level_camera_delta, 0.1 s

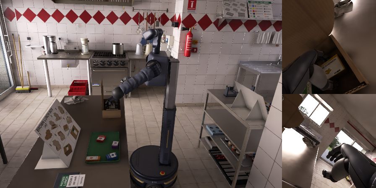R -164 738 2045, -66 74 -8, -74 -67 -10, 35, tips 15 22 124, 21 73 125, 4 72 125, -13 73 122, -28 75 109. L -247 834 1693, 0 100 0, 99 0 14, 65, tips 15 -6 125, 24 -86 126, 6 -87 125, -10 -41 64, -22 -40 58. Base. Camera 1740, 1 38 93, 100 -3 0

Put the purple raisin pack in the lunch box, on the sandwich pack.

R500500500500500500501t500500500i500500500m500500499r500500500l500500500 L500479499500500500501t500500500i500500500m500500500r500500501l501501501 B500500500
